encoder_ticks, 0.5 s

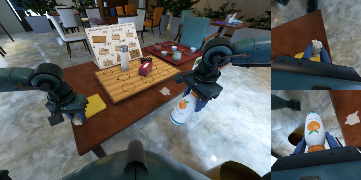R joints 129 52 -125 122 -75 79 -45, 379 -230 863, 2 -7 -100, 95 30 0, 63. L joints 113 62 -115 133 -86 79 -109, 332 230 813, 1 0 -100, -6 100 0, 27. Torso joints 245. Base. Head 0 43. Camera 112 0 1178, 73 0 -68, 0 -100 0
3512,2634,625,3442,1194,2943,1533,63,3334,2759,735,3563,1068,2950,810,27,245,0,0,2048,2049,2536

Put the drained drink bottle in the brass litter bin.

3446,2868,627,3542,1079,2977,1640,57,3334,2758,735,3563,1068,2949,811,23,245,0,0,2048,2047,2535
